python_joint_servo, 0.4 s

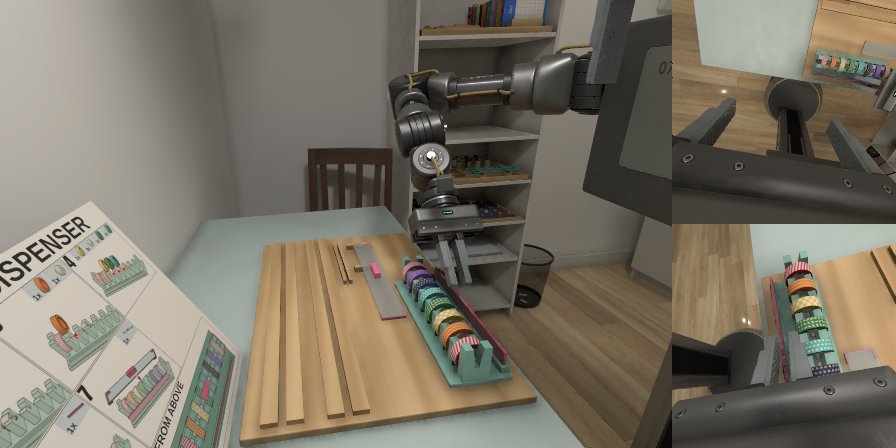R joints 87 43 -106 129 -33 -3 -106, 391 -69 87, -4 71 -71, 100 7 0, 13. L joints 158 25 -117 123 -59 53 -172, 365 175 391, 0 0 -100, 0 -100 0, 110. Torso joints 705. Camera 607 422 389, -4 -93 -37, -100 6 -4
right.servo_j([1.523, 0.742, -1.854, 2.243, -0.568, -0.051, -1.843])
right.gripper.move(0.013)
left.servo_j([2.751, 0.438, -2.044, 2.142, -1.038, 0.926, -3.008])
left.gripper.move(0.110)
torso.move(0.705)

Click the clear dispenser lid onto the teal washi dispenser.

right.servo_j([1.670, 0.869, -1.845, 2.100, -0.661, 0.260, -1.918])
left.servo_j([2.749, 0.438, -2.045, 2.143, -1.038, 0.924, -3.009])
